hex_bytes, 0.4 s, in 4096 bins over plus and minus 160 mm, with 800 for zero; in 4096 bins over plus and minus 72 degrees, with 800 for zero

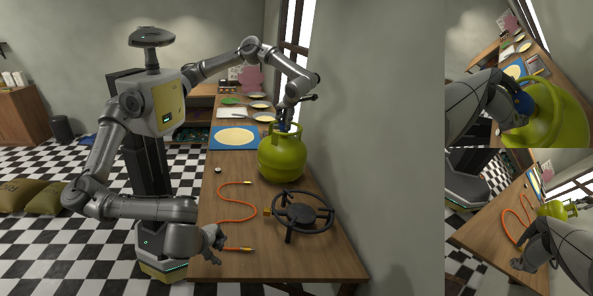R -29 642 457, 41 91 -4, 11 0 99, 17, tips 15 27 134, 16 74 136, 7 47 80, -11 44 71. L 288 435 995, -1 100 -1, 15 -1 -99, 48, tips 13 -17 134, 26 -82 135, 7 -81 135, -11 -47 60. Base. Camera 732, -1 49 87, 100 3 0

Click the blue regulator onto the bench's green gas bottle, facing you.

800800800800800800D608008008008008008008008008008008008008017FF853800800800AE08407F5808800800800800800800800800800800800800
